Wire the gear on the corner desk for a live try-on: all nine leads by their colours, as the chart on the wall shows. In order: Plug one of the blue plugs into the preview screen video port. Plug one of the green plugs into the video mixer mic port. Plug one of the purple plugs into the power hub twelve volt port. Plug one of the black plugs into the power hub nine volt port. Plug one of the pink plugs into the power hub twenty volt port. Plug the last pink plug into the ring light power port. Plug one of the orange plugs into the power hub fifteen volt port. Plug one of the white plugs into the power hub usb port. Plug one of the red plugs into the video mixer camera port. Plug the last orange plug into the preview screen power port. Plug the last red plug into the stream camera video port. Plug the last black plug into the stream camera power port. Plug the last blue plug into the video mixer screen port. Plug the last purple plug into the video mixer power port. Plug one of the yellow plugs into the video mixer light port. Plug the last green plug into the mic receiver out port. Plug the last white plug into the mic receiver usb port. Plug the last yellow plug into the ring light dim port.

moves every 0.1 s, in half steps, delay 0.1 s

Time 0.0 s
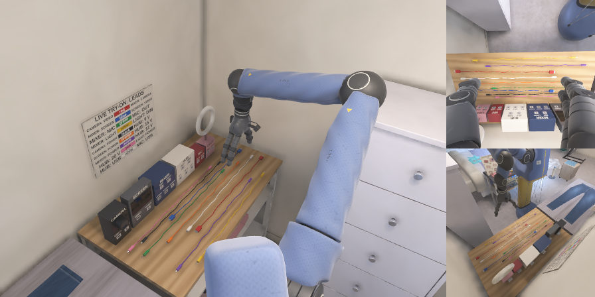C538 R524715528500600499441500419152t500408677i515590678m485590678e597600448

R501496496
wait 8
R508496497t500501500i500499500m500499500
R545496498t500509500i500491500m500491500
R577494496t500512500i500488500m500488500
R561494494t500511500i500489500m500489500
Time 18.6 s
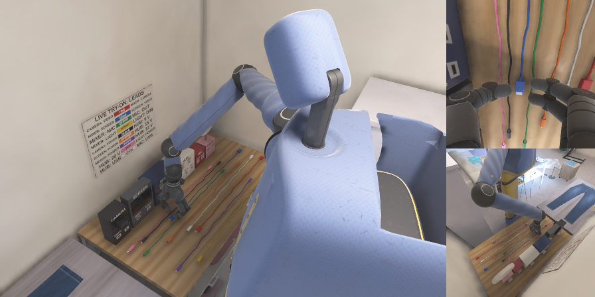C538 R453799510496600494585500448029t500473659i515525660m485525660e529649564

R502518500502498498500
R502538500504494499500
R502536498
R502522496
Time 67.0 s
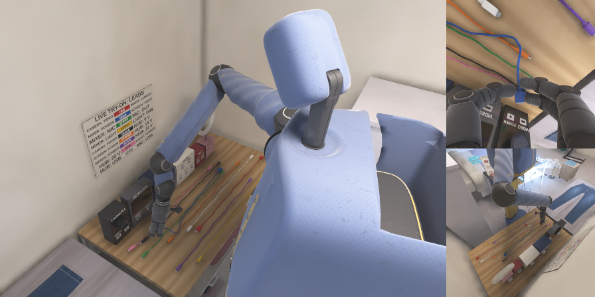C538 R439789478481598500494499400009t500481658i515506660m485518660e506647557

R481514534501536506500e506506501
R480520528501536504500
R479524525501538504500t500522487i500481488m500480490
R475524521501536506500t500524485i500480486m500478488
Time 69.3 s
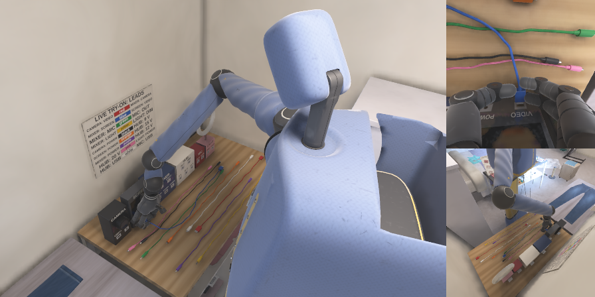C538 R423798495478598501445489417009t500481658i515506661m485518661e507652557

R496500499
R498500502
R496498501
R494496503
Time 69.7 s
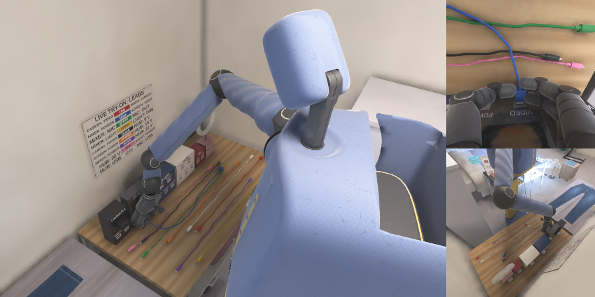C538 R421798495478598501445489417009t500481658i515506661m485518661e507652556

R492494503t500519489
R489494505t500521487i500482488m500481489
R487496506t500523485i500480487m500479488
R487496506t500524484i500479486m500478487
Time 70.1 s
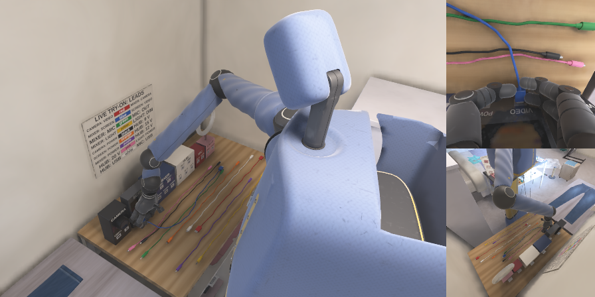C538 R421798496478598501445489417009t500481658i515507661m485518661e506652556

hold
Rt500524485
R494496501
hold
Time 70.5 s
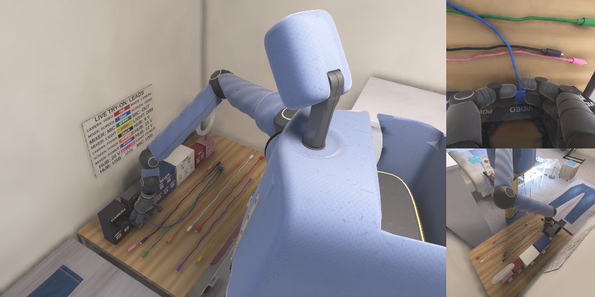C538 R420798496478598501445489417008t500481658i515506661m485518661e506652556

hold
R496496499t500521487i500483488m500481489
R498496498t500510494i500497495m500491494
Rt500496500i500514499m500504498
R500496498500498500500t500491502i500517499m500508499
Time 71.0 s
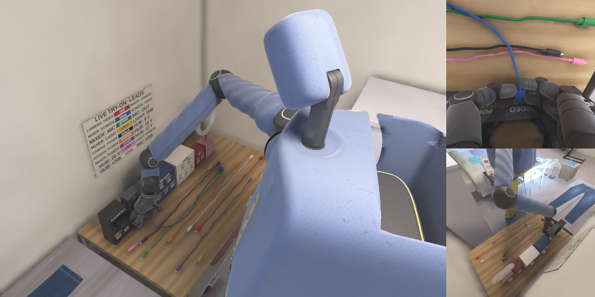C538 R419798496478598501445489417010t500481658i515508660m485518661e506652556

R509482493500490498500t500490502i500519500m500508499
R519470490500482498500t500492501i500511501
R524468485500474498500t500498499e511474509
R528474484502468496500i500500501m500504501
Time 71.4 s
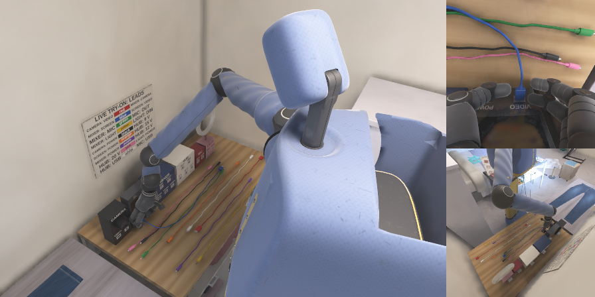C538 R422795496479598499453489413032t500471659i515527660m485525659e507650557

R531480482503464494500i500499500m500501500
R531488482501464494500t500501500
R529490478501464494500m500499500
R525492475503464494500
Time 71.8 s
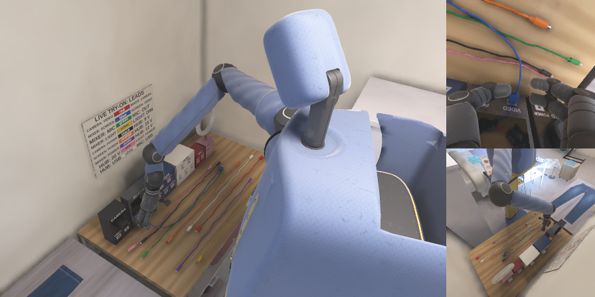C538 R428792492483598495477491403032t500472658i515526660m485527660e509646558

R516492468502464496500
R507494463502464496500e471494490
R503496460502464496500e462494485
R501496462503466494500
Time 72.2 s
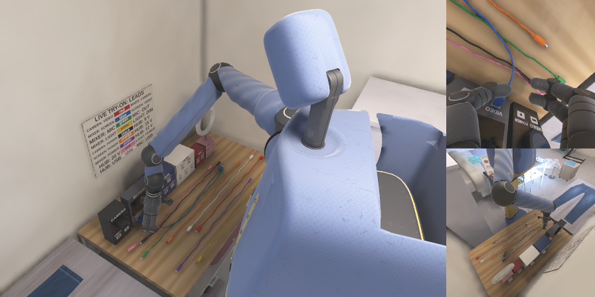C538 R431791484488599493506493400031t500472659i515526660m485526660e503644557

R501496460505464495500
R499496462504464497500
R499496462504464499500
R501496462504466499500
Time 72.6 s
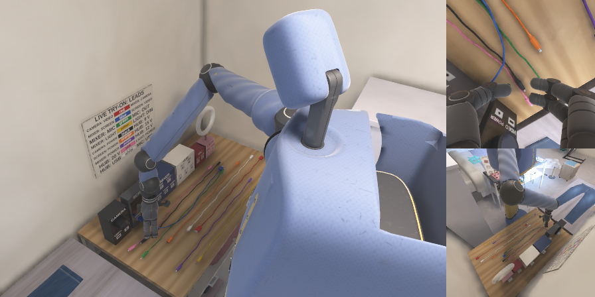C538 R431791477492599493529495405031t500472659i515526660m485526660e496644554

R501496460504464497500e456496478
R501496460504464497500e453492476
R499496460504464497500
R499496460504466499500
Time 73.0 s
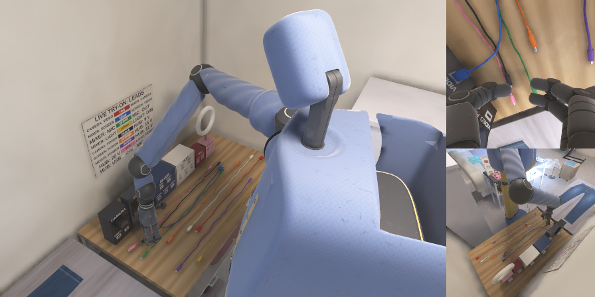C538 R431791469496600494554497416031t500472659i515526660m485526660e487643549

R503498462504466499500
R505502464504464499500
R504514472506464499500
R502526482506466501500
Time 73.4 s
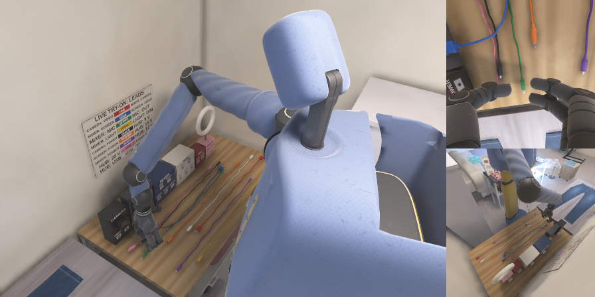C538 R431791462498600496574499433031t500472659i515526660m485526660e478643544

R501530490504472501500e480512483
R501528496502480500500e487510488
R502520498502488500500
R502510498500494500500
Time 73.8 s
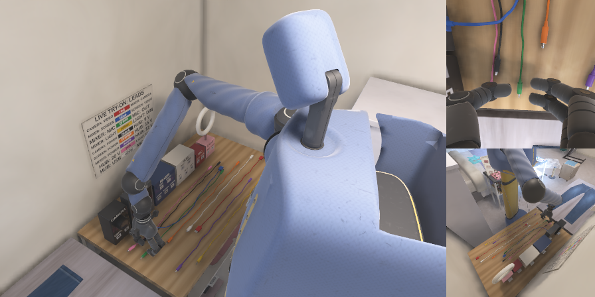C538 R431798461499600498585500448031t500472659i515526660m485526660e473646539

R500502498500498500500
hold
hold
hold
R500508498500498500500t500505500i500495500m500495500
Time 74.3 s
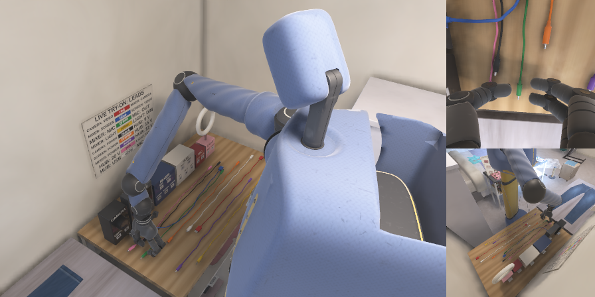C538 R431799460499600498586500449031t500472659i515526660m485526660e472647538

R500520498500496500500
R502524498t500501499i500499499m500499499
R502522498t500508496i500493497m500494497
R500520498t500501499i500498499m500498499
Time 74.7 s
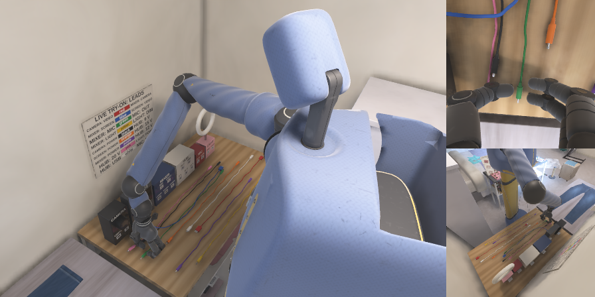C538 R431803460499600498587500451023t500476658i515522660m485522660e472649538

R500516498t500508497i500492498m500492498
R502512496t500497502i500502502m500502502
R502510496m500502502
hold
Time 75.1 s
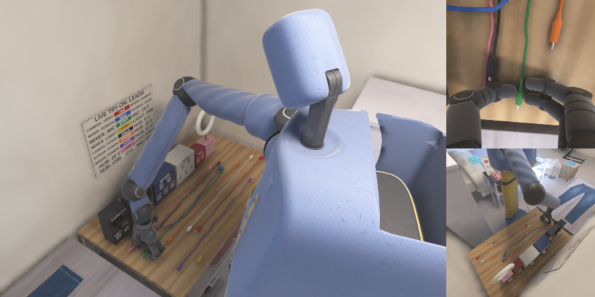C538 R431807461499600498587500451013t500482656i515517658m485518658e472652537

Rt500497502i500505503m500503502
Ri500505503m500503502
Ri500506503m500504502
Rt500503502i500499503m500498502
R502502498t500504501i500498502m500497501
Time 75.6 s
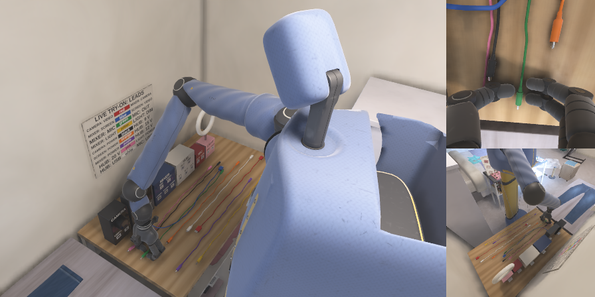C538 R431807461499600498587500451018t500479657i515519658m485520659e472652537

Rt500504501i500497502m500496501
Rt500504500i500496501m500495500
Rt500503500i500496501m500495500
Rt500503501i500496501
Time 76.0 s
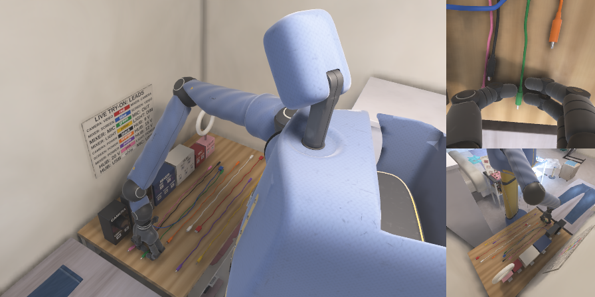C538 R431807460499600498587500451008t500484658i515515659m485514660e472652537

Rt500503501i500496501m500495501
R502502498t500498500i500496501m500501500
Ri500496501m500501500
Rt500498500i500495500
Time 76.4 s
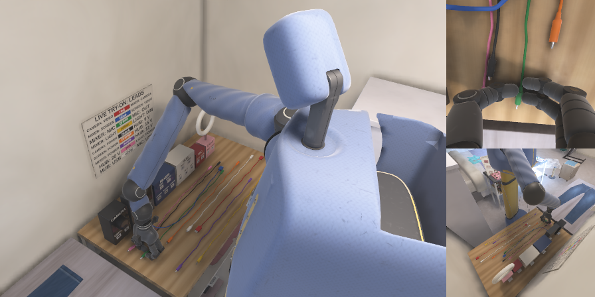C538 R431807460499600498587500451006t500484658i515512660m485513660e472652537

hold
Ri500496501
Ri500496501
Ri500496501
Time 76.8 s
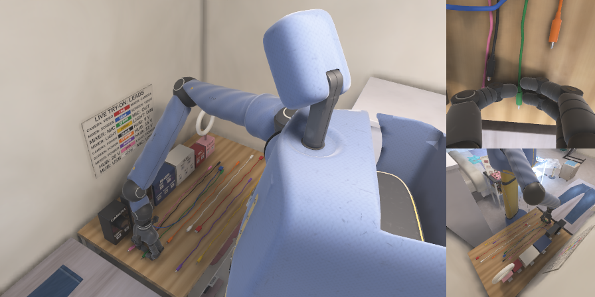C538 R431807460499600498587500451005t500483658i515508659m485514660e472652537

Ri500496501
Rt500502500i500501500m500499500
Rt500504499i500499499m500498499
Rt500505498m500497499
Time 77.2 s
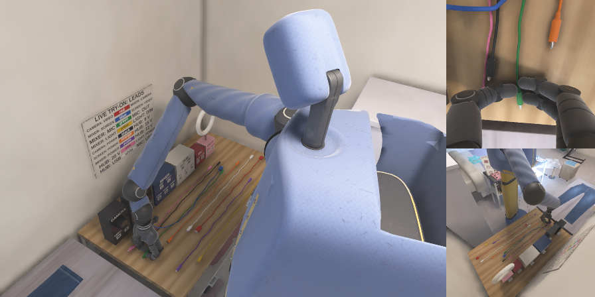C538 R431807460499600498587500451004t500483658i515506659m485514660e472652537

hold
R500496498t500503499
R500490498
R500482498
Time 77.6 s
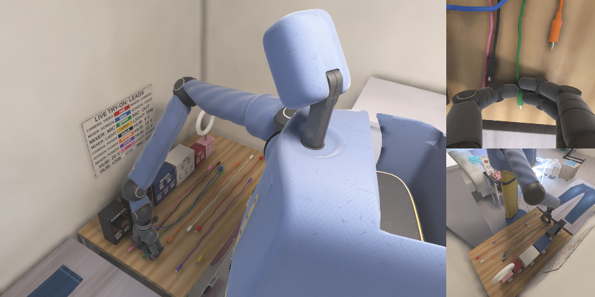C538 R431806461499600498587500451003t500485658i515506659m485514660e472652537

R502476498t500501500i500499500m500498499e499484504
R502474498
R500476498
R500484498
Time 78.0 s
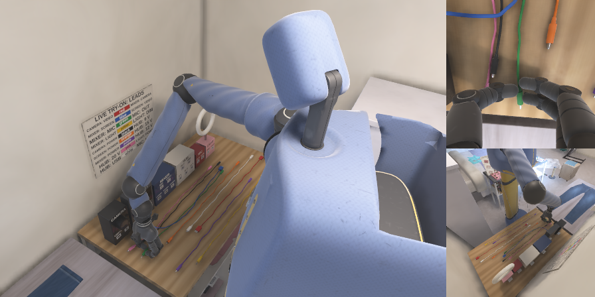C538 R431802461498600498587500451003t500484658i515506660m485514660e472649538

hold
hold
R502480500500502500500t500503499i500498499m500497499
R504462502500506500500t500506497i500495498m500494498
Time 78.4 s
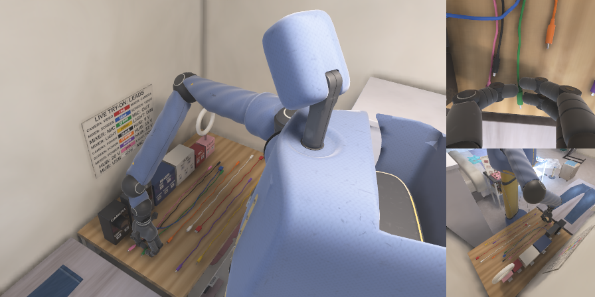C538 R431800461499600498587500450003t500484658i515506660m485514660e472647538

R505446507500518500500t500510495i500492496m500491496
R507438511500528500500t500511494i500491495m500490495
R508432517500534502500e534464531
R510434519500534502500t500512493i500490494m500488494e534460531
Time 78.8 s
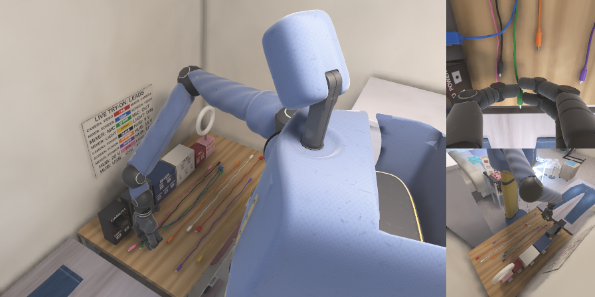C538 R432788464497600498576501435000t500487658i515504659m485513660e478641544

R511438526498536500500t500514491i500488493m500486493
R514444532498536500500t500517489i500487491m500484491
R519452543500536500500t500519487i500485490m500482490
R522464549500536500500t500521486i500484489m500481489
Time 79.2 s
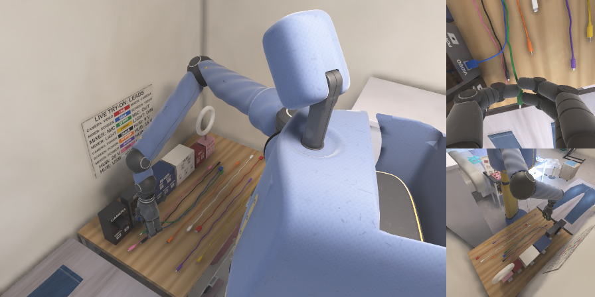C538 R434777470496600498559500420000t500487658i515504659m485512660e485635549

R523472555500536500500t500522484i500483488m500480488
R525478558500536502500t500521486i500483489m500481489e570486535
R527486558500538502500t500518488i500486491m500483491e570488533
R527490558500536500500t500515491i500488493m500486493e569496529
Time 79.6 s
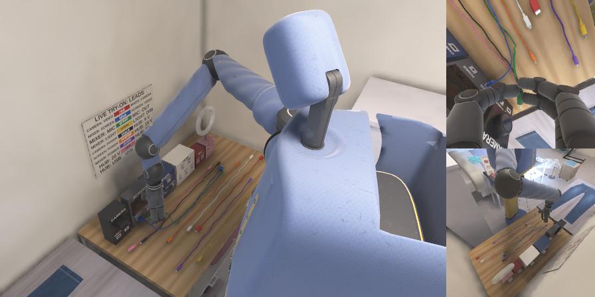C538 R439772482495600498535500407000t500487658i515504659m485512660e499632556

R526494560500536500500t500512493i500490494m500488494e571496529
R526496560500536502500e570498523
R528498560502536502500t500511494i500491495m500489495e572502523
R526498562502536502500e566500519
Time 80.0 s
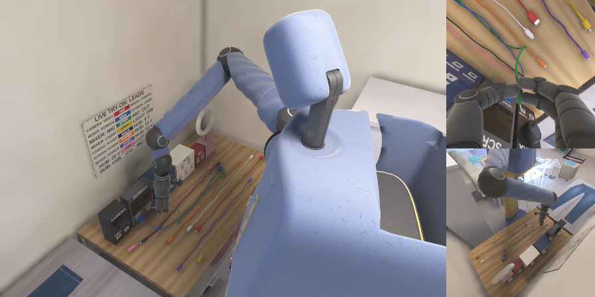C538 R445771497493600500505500400000t500487659i515504660m485512661e517630563

R528504560500536502500e564498516
R526504560500536502500
R525506560502536502500
R525510558502536502500
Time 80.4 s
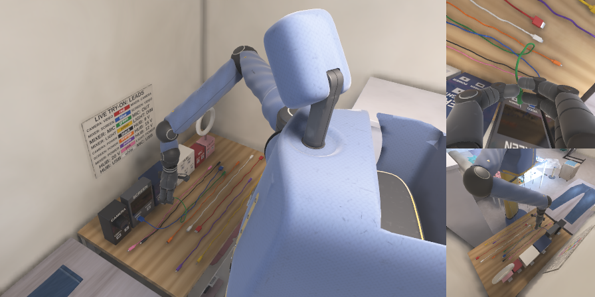C538 R450772509493600501482500402000t500487659i515504660m485512661e527630566

R523520553502536500500
R520530549502536500500
R512540546502536502500
R503546539502532502500t500513492i500490493m500488493
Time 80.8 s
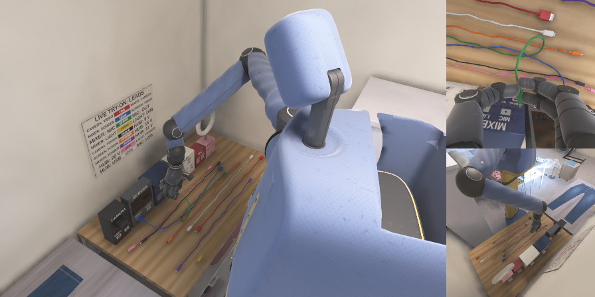C538 R455778521493600504456501410000t500487659i515504660m485512661e536632567

R488532529500522502500e488512496
R480516518500512502500t500515490i500488492m500486492e480504495
R483504510t500517489i500486491m500484491
R491500505502502500500t500514491i500489493m500486493
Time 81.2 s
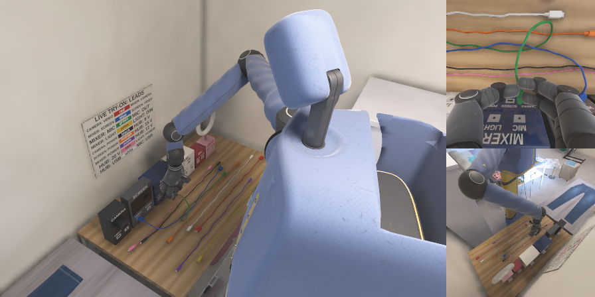C538 R452785527493600505444500417000t500487659i515504660m485512661e535634567

R496498501t500511493i500491494m500489494
hold
R502496498500500500500
hold
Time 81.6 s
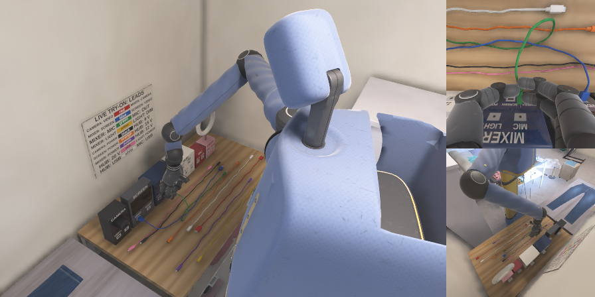C538 R451785528493600506443501418000t500487659i515504660m485512661e533634567

hold
hold
R490494503502502502500
R479490507503504504500
R479492507503504504500
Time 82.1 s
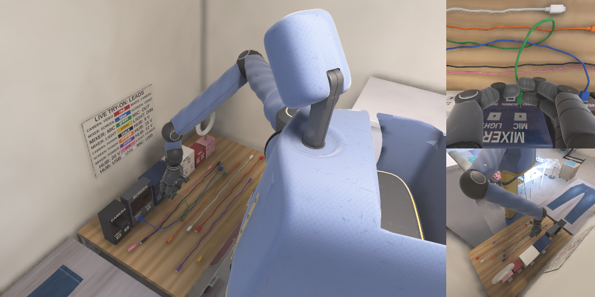C538 R450785528492600506443501418000t500487659i515504660m485512661e533634566

R485496506
R492498503
R496498501
R496500499
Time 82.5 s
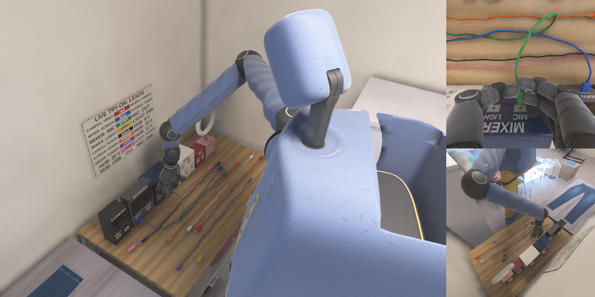C538 R446784530491599508441501419000t500487659i515504660m485512661e532635566

R496500499
R496498499
R496496501
R494496503t500513492i500490493m500488493
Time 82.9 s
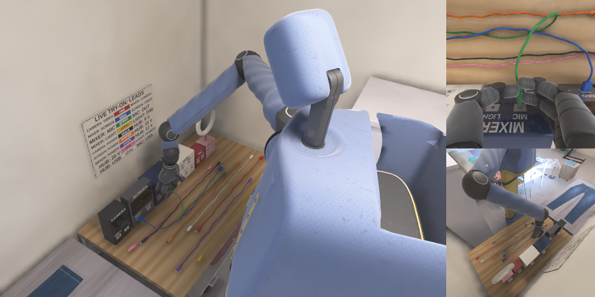C538 R445785531491599508441501419000t500487659i515504660m485512661e531635566

R492496503i500490494m500488494
R489496505t500514491i500489493m500487493
R487496506t500516490i500487492m500485492
R489496507t500518488i500485490m500483490
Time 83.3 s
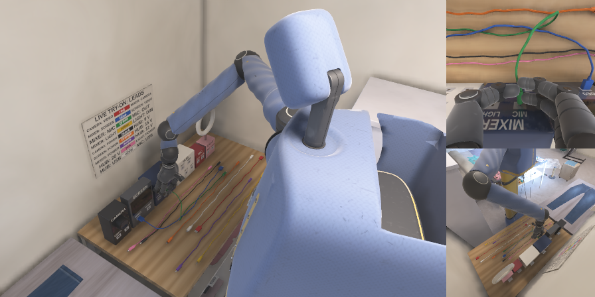C538 R444785532491599508441501419000t500487659i515504660m485512661e530635566

R487496506t500520486i500484489m500481489
R485496508t500522484i500482487m500479487
R483496510t500523483i500481487
R485496508
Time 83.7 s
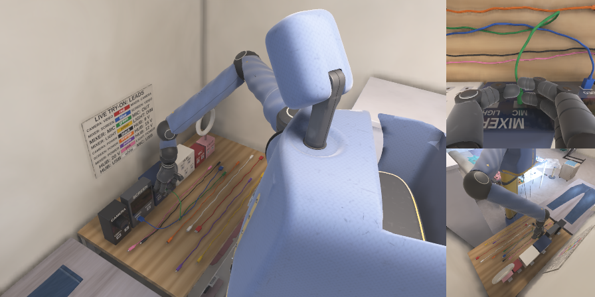C538 R443784532491599508441501419000t500487659i515503660m485512661e530635566

hold
hold
R492496501t500520486i500485489m500482489
R496498498t500506493i500500495m500495494
R498498498t500490499i500516499m500510498
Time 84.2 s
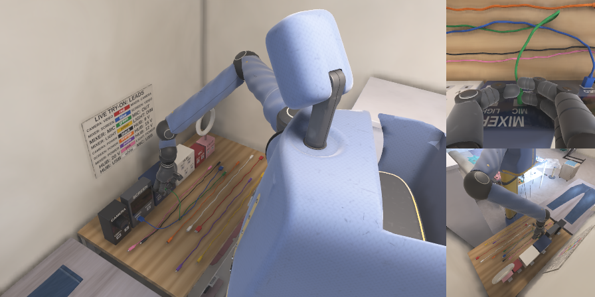C538 R443785532491599508441501419000t500487658i515504660m485512660e529635566

R501494496t500484501i500523500m500515500
R505476495500502500500t500482503i500524502m500517502
R519464492500506498500t500489502i500514501m500510501e516486504
R542466499500514498500t500497500i500505500m500503500e535482509
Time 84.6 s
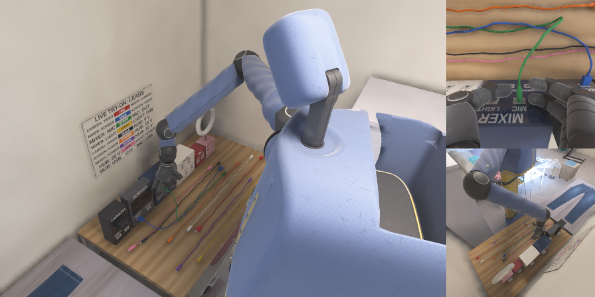C538 R443782532491599508440501420033t500471659i515526660m485527660e530635566

R563478508500520498500
R582494523498528498500i500499500
R591506530498534498500t500501500
R592510536498536500500
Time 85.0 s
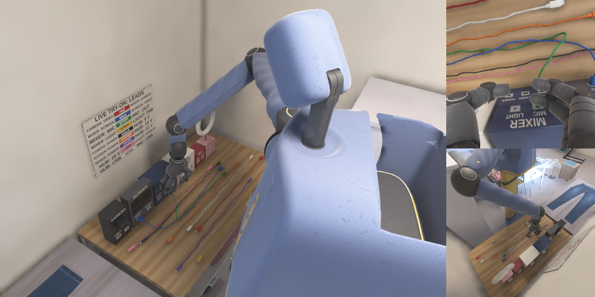C538 R458779535493599509427501431035t500470659i515528660m485528660e542632568

R590508536498536500500
R590508538498536498500
R590506540496536498500
R592508540496536498500
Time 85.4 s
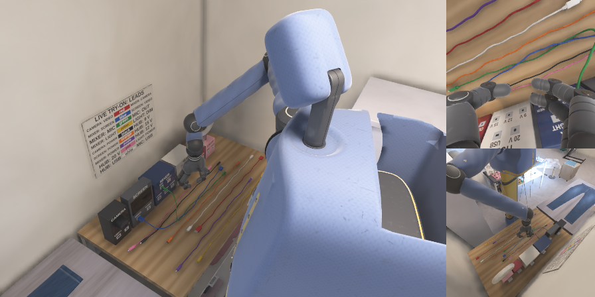C538 R477782543496600508412501453034t500471659i515528660m485528660e560632569

R594506540498536500500
R592506538498536500500
R592506538498536500500
R592506540498536500500
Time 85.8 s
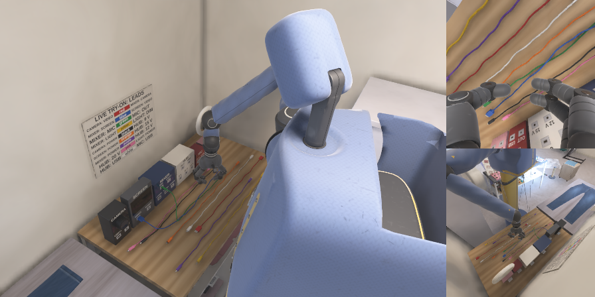C538 R499784553499600507402500482034t500471659i515528660m485528660e583629566

R590506540498536500500
R592506540498536500500
R592508538498536500500e569488479
R592508538498536500500e567492479
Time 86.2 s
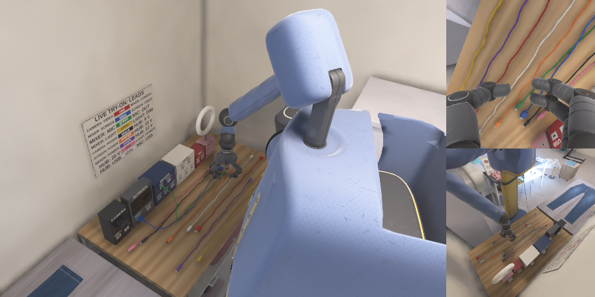C538 R516786561501600505400501506034t500471659i515528660m485528660e595626564

R590508538496536499500e563494478
R592510536498536500500e559490479
R591514532498536502500
R578524524498530502500
